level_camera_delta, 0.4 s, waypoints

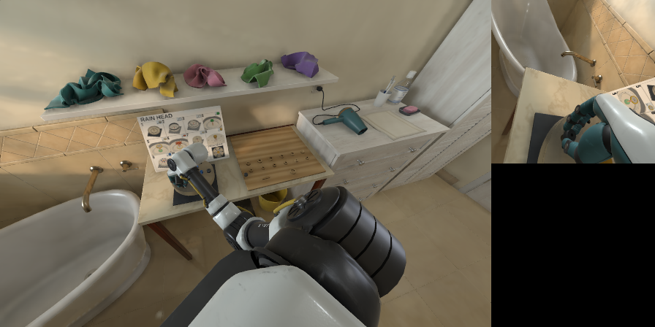R -285 609 424, 0 100 0, -98 0 22, 11, tips 16 33 123, 25 57 125, 6 61 125, -10 42 56, -22 41 51. Base. Head -47 48. Camera 1558, 0 74 67, 100 0 0

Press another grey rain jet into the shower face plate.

R499506499500500500489t503524490i496487495m499487494r500500500l500500500
